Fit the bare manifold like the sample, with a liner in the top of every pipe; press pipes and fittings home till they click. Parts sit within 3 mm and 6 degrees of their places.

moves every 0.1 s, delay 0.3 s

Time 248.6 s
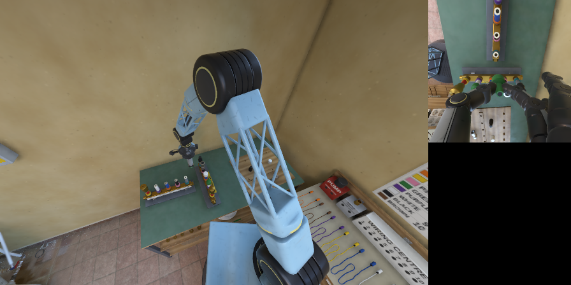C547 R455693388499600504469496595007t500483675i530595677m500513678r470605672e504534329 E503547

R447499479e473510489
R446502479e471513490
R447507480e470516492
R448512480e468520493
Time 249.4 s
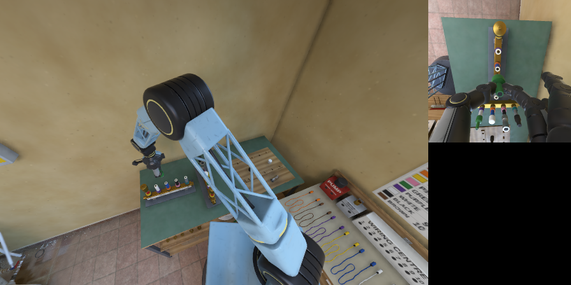C547 R409696371499600504469496595007t500483675i530595677m500513678r470605672e479544319 E503547

R490534496e484524505
R497524499e491515504
R500512500e496507503
Re499501501
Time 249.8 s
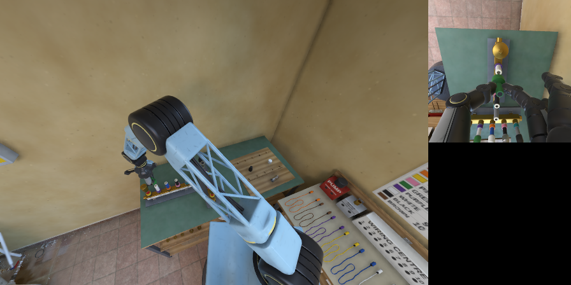C547 R397711366499600504469496595007t500483675i530595677m500513678r470605672e466557319 E503547

hold
hold
hold
R500505501502500500500
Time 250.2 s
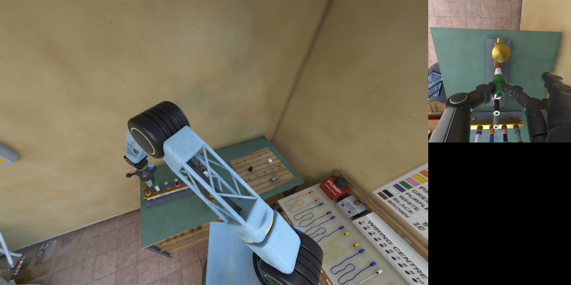C547 R396716366499600504469496595007t500483675i530595677m500513678r470605672e463561321 E503547

R500510501503500500500
R501512500
R502510501
R501509501
R500509500
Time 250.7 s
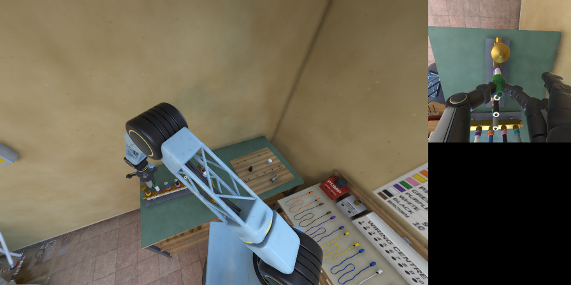C547 R396719366498600506469494595007t500483675i530595677m500513678r470605672e462562320 E503547

R499511499
R500512499
R500511500
R500510500
